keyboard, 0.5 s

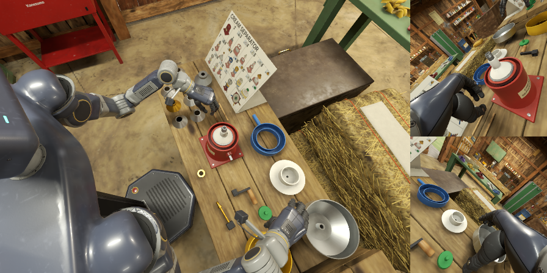R 237 648 7, 20 97 15, 77 -25 59, 96, tips 15 -12 123, 21 106 124, 4 106 125, -13 107 122, -28 104 102. L 8 693 420, 22 97 -7, -94 24 26, 13, tips 15 -33 124, 23 -61 125, 6 -61 125, -10 -40 66, -21 -39 59. Base. Camera 864, -1 92 40, 100 1 0

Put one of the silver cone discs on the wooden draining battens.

L> a34 f86 w62 k2 e2 l7 z2 index 0 -1 0 ring 0 0 1 little 0 0 1
